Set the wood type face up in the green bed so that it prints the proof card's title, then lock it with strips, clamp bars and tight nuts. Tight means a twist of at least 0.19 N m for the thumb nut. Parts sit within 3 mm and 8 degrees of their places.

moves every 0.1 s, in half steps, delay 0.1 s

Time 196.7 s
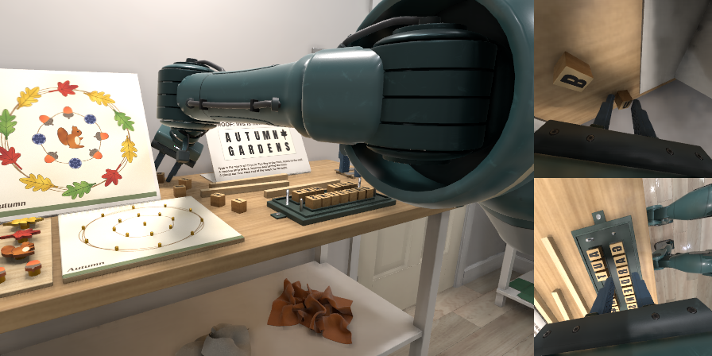C514 R542543420500600500553500415032e609496454 L432555464447578533415449485031e472504371

hold
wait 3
R531498514500506500500 L500500500500500500469
R562496528500512500500 L500496500
R594494544500516500500 L500476500
R611492552500518500500 L503460495
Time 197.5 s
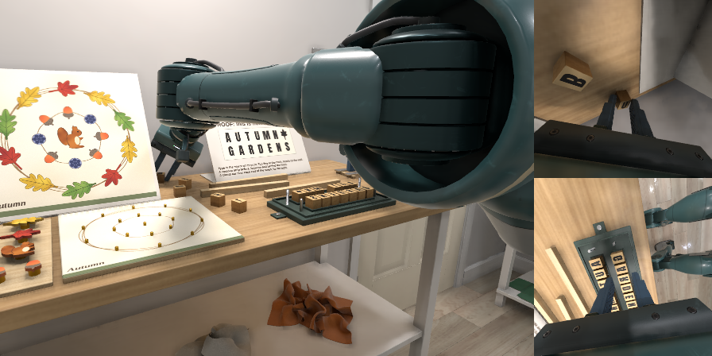C514 R548542423500600500550500413032e616496455 L433554464448578533415450485023e472503371

R622492555500522500500 L532448482503496495500
R624492554499522498500 L569448464507490490500
R621492553499522498500 L593468446508484485500
R614492550499520498500 L607490438509480481500
R590498539500516500500 L616500433508480479500
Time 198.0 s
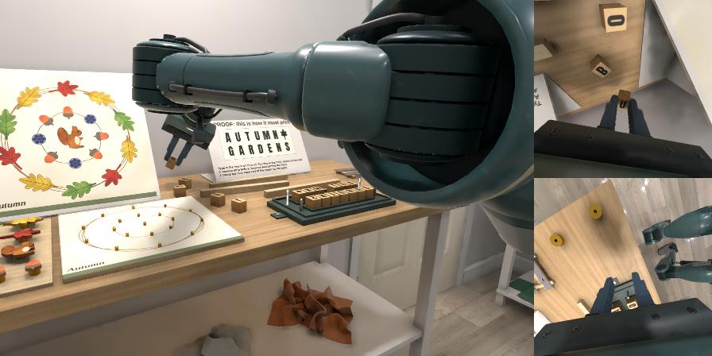C514 R579540437500600500532500405032e652498453 L445544456451580533413456478019e466497363

R560502528501510498500 L616500433507478479500
R529502515501504498500 L616502433507478479500
R510500505 L616504433507478479500
L609510438505480482500e495498491
L595518446504482484500
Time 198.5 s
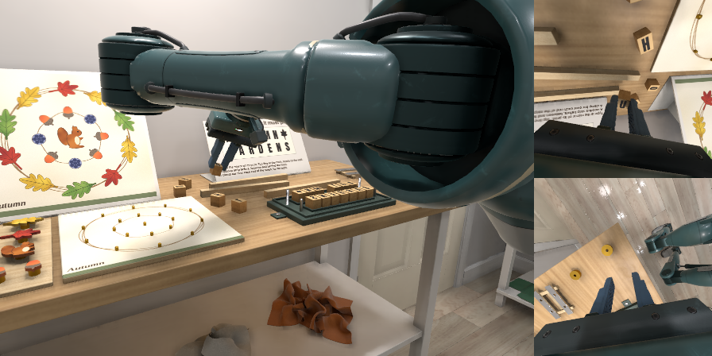C514 R593540443501600500525500403032e667499446 L475544438460586531413474459019e461497355

L570532461502488487500
L547544474502492491500
L523540487
L510528497
L502514499
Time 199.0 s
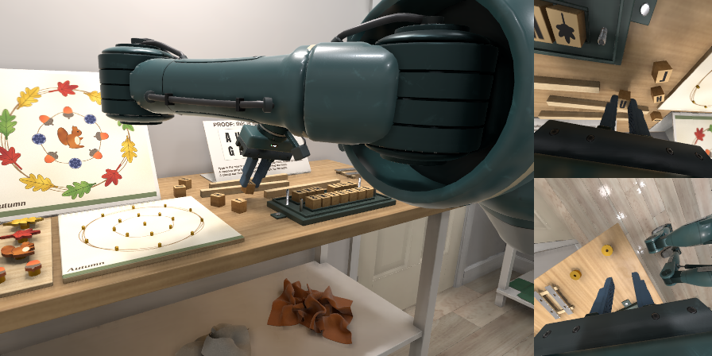C514 R593540443501600500525500403032e667499446 L491552428465589529416483449019e461500355

L500506500
hold
hold
hold
L500504500
L500508500
